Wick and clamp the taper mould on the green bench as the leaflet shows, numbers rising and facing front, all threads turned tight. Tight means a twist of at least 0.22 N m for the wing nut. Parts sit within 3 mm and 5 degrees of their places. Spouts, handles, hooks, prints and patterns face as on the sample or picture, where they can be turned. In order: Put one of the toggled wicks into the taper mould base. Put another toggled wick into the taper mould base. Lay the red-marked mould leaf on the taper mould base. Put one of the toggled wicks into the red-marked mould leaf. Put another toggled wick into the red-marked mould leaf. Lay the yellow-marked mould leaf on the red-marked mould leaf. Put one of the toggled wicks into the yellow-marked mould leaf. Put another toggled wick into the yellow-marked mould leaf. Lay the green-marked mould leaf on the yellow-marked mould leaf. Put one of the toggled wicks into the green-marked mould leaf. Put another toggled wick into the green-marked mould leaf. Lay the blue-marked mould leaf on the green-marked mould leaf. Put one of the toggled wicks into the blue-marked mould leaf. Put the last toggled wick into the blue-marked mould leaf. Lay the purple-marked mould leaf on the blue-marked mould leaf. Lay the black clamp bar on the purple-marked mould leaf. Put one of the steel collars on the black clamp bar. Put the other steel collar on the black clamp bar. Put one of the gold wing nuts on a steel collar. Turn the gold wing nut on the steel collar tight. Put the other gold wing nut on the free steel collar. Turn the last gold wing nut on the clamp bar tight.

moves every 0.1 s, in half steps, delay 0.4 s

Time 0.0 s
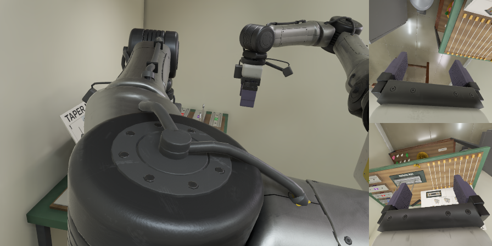C522 R552559456500600500483500401094e627508489 L490560363500600500517500599094e499524282

hold
R500494500 L500494500
R500482500e500482500 L500482500e500482500
R500466500e500464500 L500464500e500464500
R498452500e500454500 L498452500e500454500
R500448500e500454500 L500450500e500454500
R500450500e502454500 L500450500e500454500
R500456500e500456500 L500456500e500456500
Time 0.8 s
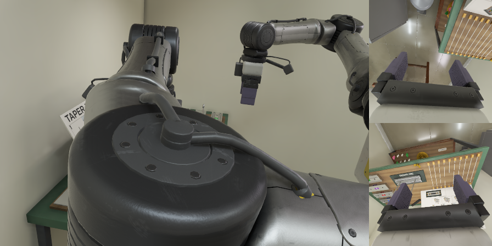C522 R552556456500600500483500401094e627507489 L490557363500600500517500599094e499523282

R500462500e500458500 L500460500e500458500
R500470500e499464502 L500470500e500464500
R500484500e499478502 L500486500e500478500
L500498500
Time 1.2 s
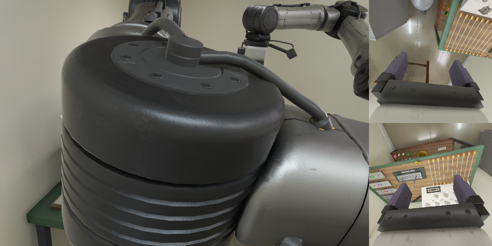C522 R552545456500600500483500401094e627497489 L490546363500600500517500599094e499513282

hold
hold
hold
hold
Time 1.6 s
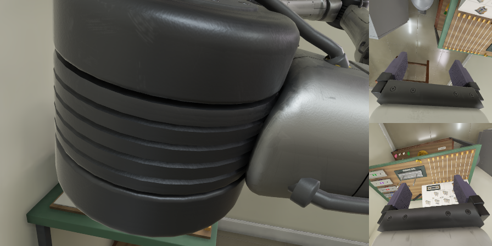C522 R552540456500600500483500401094e627489489 L490541363500600500517500599094e499505282

B500496502
B500488506
B500477512
B500467517
B499459521
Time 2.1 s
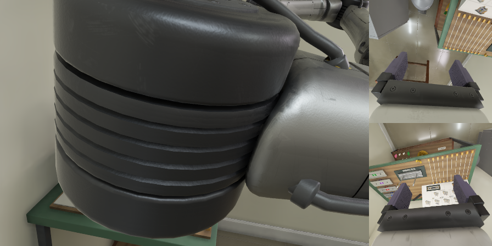C522 R552540456500600500483500401094e627490489 L490541363500600500517500599094e499505282

B498451525
B498444529
B496438532
B494435534
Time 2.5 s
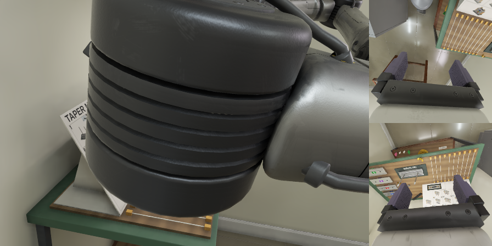C522 R550540463500600500486500401094e623490498 L491541367500600500514500599094e502505287

B492432536
B490431536
B488431536
B487433535
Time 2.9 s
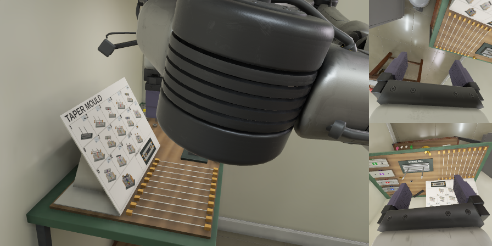C522 R544540480500600500494500400094e615490521 L493541380500600500506500600094e512505301

B486437533
B485442531
B486448528
B487455525
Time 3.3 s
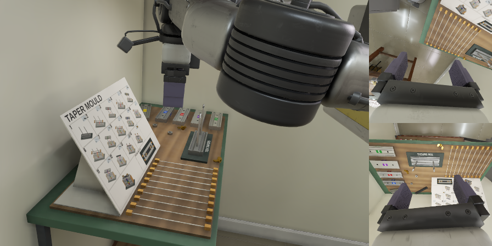C522 R539540501500600500505500400094e604490549 L499541396500600500495500600094e525505319

B488463521
B490471516
B493480511
B496490506
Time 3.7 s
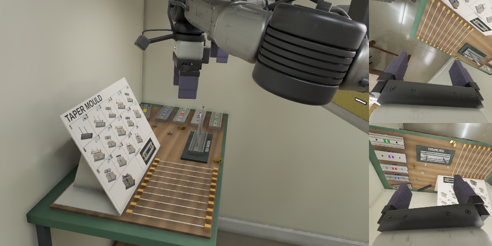C522 R534540519500600500514500401094e595490573 L504541410500600500486500599094e538505336

hold
hold
hold
hold
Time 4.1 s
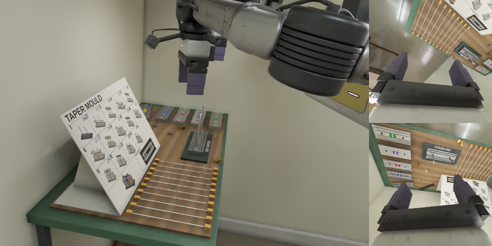C522 R532540528500600500519500402094e590490585 L507541418500600500481500598094e545505345

hold
hold
hold
L504522493499506506500
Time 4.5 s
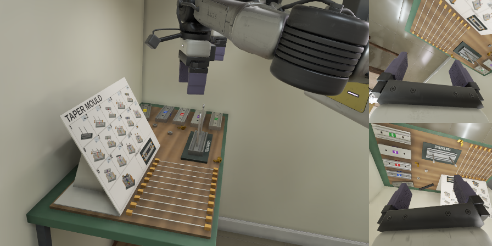C522 R532540527500600500520500402094e589490585 L507541417500600500480500598094e545505346

L511550485501512512500
L517578475499516515500
L520594471500518518460
L523604468500518518460
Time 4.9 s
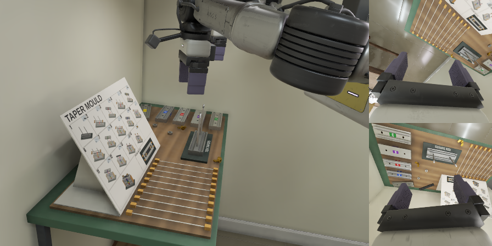C522 R532540527500600500520500402094e589490585 L508542418499600500481500598094e545505346

L525608467500518516460e527554457
L525608467499516515500e529554458
L525608467499514513500e530556462
L525608467499512513460e532558463
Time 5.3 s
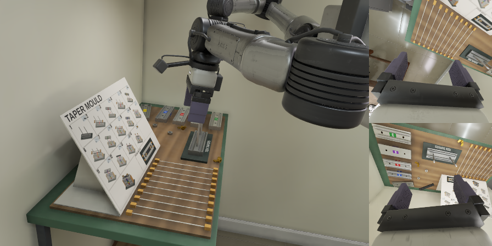C522 R532540527500600500520500402094e589490585 L511559412487599501493498600094e548514338

L525606467501512512460e535556467
L525606467500512510460e536558471
L525602467500512510465e536556477
L522592472500510510500e532548480
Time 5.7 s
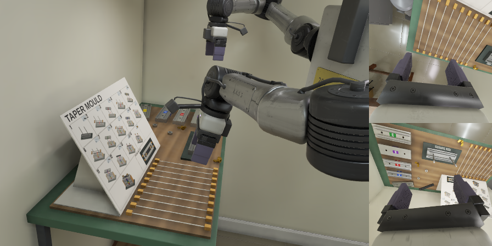C522 R532540527500600500520500402094e589490585 L516582405477597502505499600072e554526329

L519578477500508508500
L512556483
L507538488499502502500
L502518493500502502500
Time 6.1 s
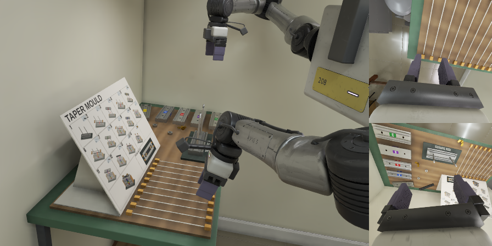C522 R532540527500600500520500402094e589490585 L522605398470595505513499599036e562538323

L501506498
hold
hold
hold
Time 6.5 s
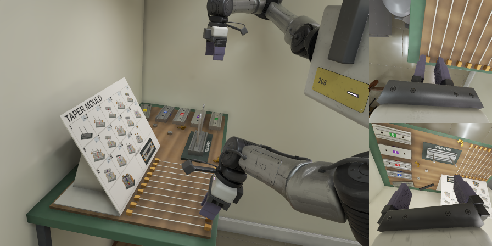C522 R532540527500600500520500402094e589490585 L524616395466594506517500599023e567545320

L499522496
L499544494498500500500
L499550496
L500540500500500500483
L500522500
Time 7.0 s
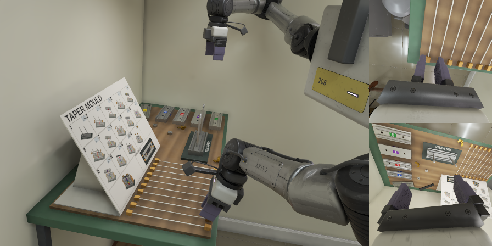C522 R532540527500600500520500402094e589490585 L524616395466594506517500599023e567545320

hold
hold
hold
hold
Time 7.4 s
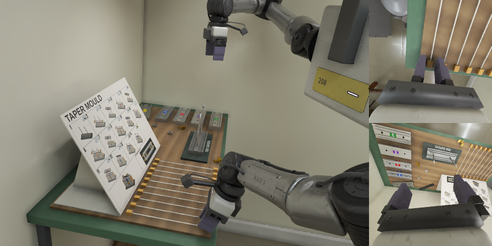C522 R532540527500600500520500402094e589490585 L524625394466594505517500599023e568551322

hold
hold
L498496500
L499474504500504500500e493480498
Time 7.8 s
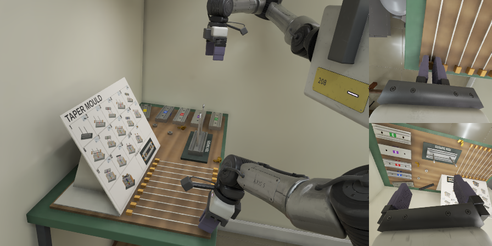C522 R532540527500600500520500402094e589490585 L524626394466594506517500599012e568551322

L502454510500512500500e488466495
L503458522500530500500e485464497
L507474537500548500500
L509486545500556500500
L509492547500558500500
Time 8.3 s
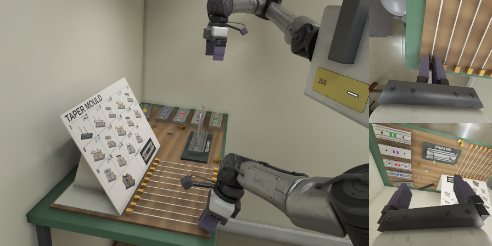C522 R532540527500600500520500402094e589490585 L524624395466594506518500598011e568550321

L509494545500558500500
L508492543500558500500e469470526
L510492543500558498500e468468528
L509492545500558500500e467468533
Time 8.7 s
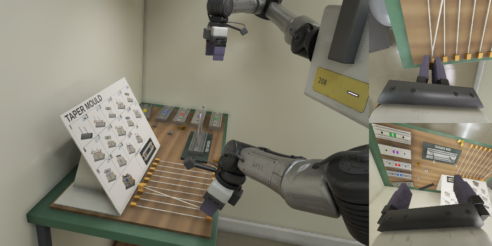C522 R532540527500600500520500402094e589490585 L525617401469594516547500588011e564543322

L510494551502558500500
L510494559500558500500
L507494579500556500500
L504494600500550500500
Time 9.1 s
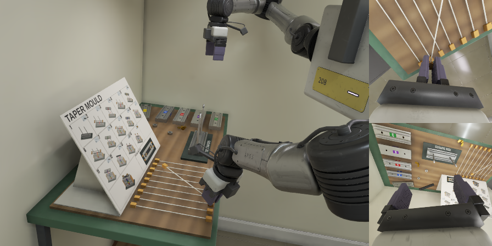C522 R532540527500600500520500402094e589490585 L527616411479594527580501561011e558538327

L502496617500538500500
L499498624500526500500e461508610
L499500624500520500500e468510615
L497500624500520500500e478514614
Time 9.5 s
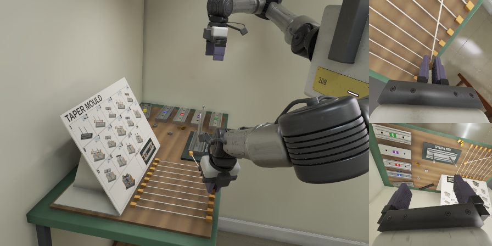C522 R532540527500600500520500402094e589490585 L529615424492594533597500522011e550533338

L497500624500520500500e487518616
L497500622500518500500e495520616
L491500607502514501500e502522602
L483498591502510501500e508518584
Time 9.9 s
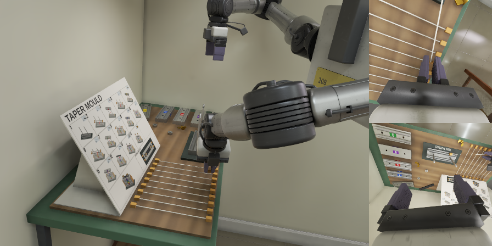C522 R532540527500600500520500402094e589490585 L529614450500594534600500500011e541534362

L478500561500506500500
L478500538
L486500518
hold
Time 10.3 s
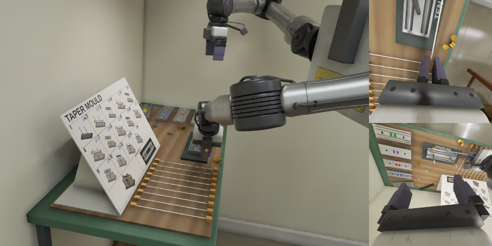C522 R532540528500600500520500402094e589490585 L528614475505594534599500486011e540539386

hold
hold
hold
hold
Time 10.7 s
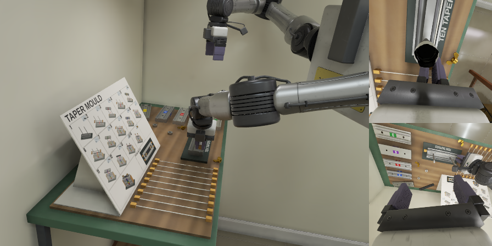C522 R532540527500600500520500402094e589490585 L524614485506594533599499483011e542541396

L500514498500502502500
L499528496
L501532496
L501526498500500500512
L500514500
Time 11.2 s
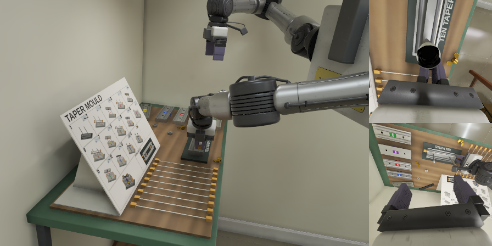C522 R532540527500600500520500402094e589490585 L524614485506594533599500484011e542541396

hold
hold
hold
hold
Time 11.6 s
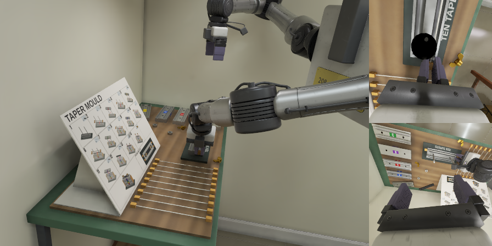C522 R532540527500600500520500402094e589490585 L524620484505594534598500483011e543545396

L500496500
L503476497500496500500
L506458490500488500500e485462481
L515464476500472500500
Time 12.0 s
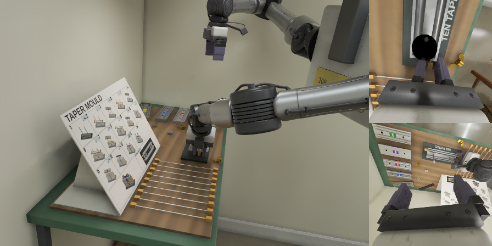C522 R532540527500600500520500402094e589490585 L524620484505594534598501483023e543545396

L524486463500454500500
L531502458502444500500
L531506459502444500500
L526506463500444498500
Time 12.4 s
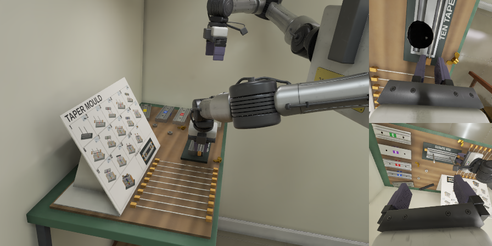C522 R532540527500600500520500402094e589490585 L525615483503594534599501489023e542541394

L523506468500442498500
L518506473500442500500e504518485
L515504478500444500500
L510504481500444498500
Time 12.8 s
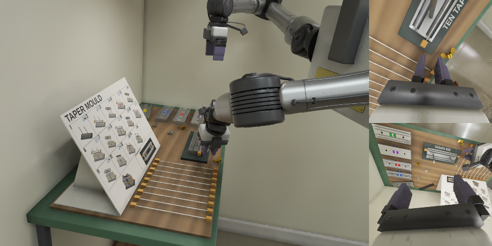C522 R532540527500600500520500402094e589490585 L531615474490594533596501528023e540537385

L506502484500442500500
L505502488500444500500
L504502491500444500500e507520511
L502502493500446500500
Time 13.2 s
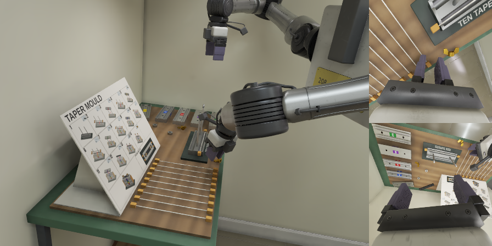C522 R532540527500600500520500402094e589490585 L535616469477594526576500565023e541541381

L501500496500450500500
L501500496500458500500
L500500498500470500500
L500500500500484500500
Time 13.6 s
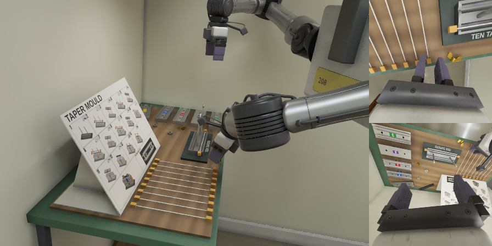C522 R532540527500600500520500402094e589490585 L536616466469594515543500590023e542547381

hold
hold
hold
hold
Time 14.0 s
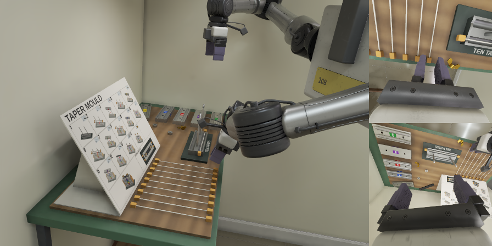C522 R532540527500600500520500402094e589490585 L536616465466594506517500598023e544551384

L500522500
L500544498
L502550500e510522506
L502540500500502500484
L500522500
hold
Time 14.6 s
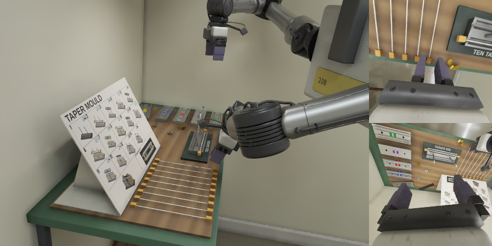C522 R532540527500600500520500402094e589490585 L536618465466594506517500599023e545552384

hold
hold
L500500500
L500496500
